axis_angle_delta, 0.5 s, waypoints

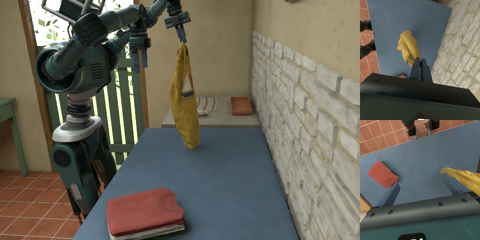R 339 -96 1260, 0 0 -100, 0 100 0, 110. L 482 147 1340, 25 -1 -97, 97 -4 25, 4. Base. Camera 688 -1304 1449, -15 93 -32, 99 15 -4

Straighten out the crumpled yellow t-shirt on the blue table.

right position: 0.0 0.0 0.0
left position: 0.0 0.0 0.0; gripper: 0.6
